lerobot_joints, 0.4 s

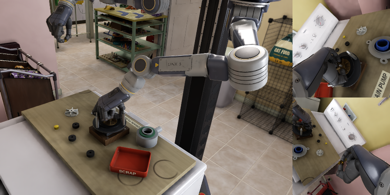R joints 79 90 -79 99 97 -65 -9, 483 -323 273, 0 0 -100, 88 48 0, 4, tips 17 33 106, 18 59 108, 6 45 63, -10 43 56, -22 42 51. L joints 26 76 -107 92 45 -48 53, 505 3 79, 0 0 -100, -84 54 0, 15, tips 18 -26 106, 17 -68 107, 6 -43 75, -10 -40 66, -21 -39 59. Torso joints 723. Base. Camera 913 550 567, -64 -59 -49, -71 70 7
{"right_j1.pos": 79.2, "right_j2.pos": 89.6, "right_j3.pos": -78.5, "right_j4.pos": 98.9, "right_j5.pos": 97.1, "right_j6.pos": -64.6, "right_j7.pos": -9.4, "right_grip.pos": 4, "right_thumb_x.pos": 17.5, "right_thumb_y.pos": 33.0, "right_thumb_z.pos": 106.1, "right_index_x.pos": 18.1, "right_index_y.pos": 59.2, "right_index_z.pos": 108.3, "right_middle_x.pos": 6.4, "right_middle_y.pos": 44.6, "right_middle_z.pos": 62.6, "right_ring_x.pos": -10.1, "right_ring_y.pos": 43.3, "right_ring_z.pos": 55.5, "right_little_x.pos": -22.1, "right_little_y.pos": 42.2, "right_little_z.pos": 50.6, "left_j1.pos": 26.2, "left_j2.pos": 76.1, "left_j3.pos": -106.7, "left_j4.pos": 92.4, "left_j5.pos": 44.7, "left_j6.pos": -47.9, "left_j7.pos": 53.1, "left_grip.pos": 16, "left_thumb_x.pos": 17.7, "left_thumb_y.pos": -25.9, "left_thumb_z.pos": 106.0, "left_index_x.pos": 17.3, "left_index_y.pos": -68.4, "left_index_z.pos": 107.4, "left_middle_x.pos": 6.2, "left_middle_y.pos": -43.3, "left_middle_z.pos": 74.6, "left_ring_x.pos": -10.2, "left_ring_y.pos": -40.0, "left_ring_z.pos": 65.8, "left_little_x.pos": -21.0, "left_little_y.pos": -38.7, "left_little_z.pos": 59.3, "t1.pos": 723.4, "forward.pos": 0.0, "left.pos": 0.0, "turn_left.pos": 0.0}

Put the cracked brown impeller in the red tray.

{"right_j1.pos": 79.2, "right_j2.pos": 89.6, "right_j3.pos": -78.5, "right_j4.pos": 98.9, "right_j5.pos": 97.1, "right_j6.pos": -64.6, "right_j7.pos": -9.4, "right_grip.pos": 0, "right_thumb_x.pos": 17.6, "right_thumb_y.pos": 36.0, "right_thumb_z.pos": 104.2, "right_index_x.pos": 19.2, "right_index_y.pos": 53.5, "right_index_z.pos": 105.8, "right_middle_x.pos": 6.4, "right_middle_y.pos": 44.6, "right_middle_z.pos": 62.5, "right_ring_x.pos": -10.2, "right_ring_y.pos": 43.6, "right_ring_z.pos": 55.4, "right_little_x.pos": -21.5, "right_little_y.pos": 41.7, "right_little_z.pos": 51.0, "left_j1.pos": 26.2, "left_j2.pos": 75.2, "left_j3.pos": -107.1, "left_j4.pos": 91.8, "left_j5.pos": 43.7, "left_j6.pos": -47.5, "left_j7.pos": 53.2, "left_grip.pos": 16, "left_thumb_x.pos": 17.7, "left_thumb_y.pos": -25.8, "left_thumb_z.pos": 106.0, "left_index_x.pos": 17.3, "left_index_y.pos": -68.6, "left_index_z.pos": 107.3, "left_middle_x.pos": 6.1, "left_middle_y.pos": -43.7, "left_middle_z.pos": 74.2, "left_ring_x.pos": -10.4, "left_ring_y.pos": -40.1, "left_ring_z.pos": 65.4, "left_little_x.pos": -20.9, "left_little_y.pos": -38.7, "left_little_z.pos": 59.6, "t1.pos": 723.5, "forward.pos": 0.1, "left.pos": -0.1, "turn_left.pos": 0.0}
